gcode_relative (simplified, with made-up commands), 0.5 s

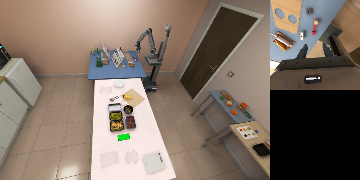R 318 -193 179, -6 23 -97, -84 -54 -7, 53. Base. Camera 1075 2089 1430, -24 -65 -72, -97 22 13

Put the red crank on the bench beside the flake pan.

G91 G1 X13.4 Y13.1 Z-68.7 A1.9 B5.3 C-14.9 S42.5
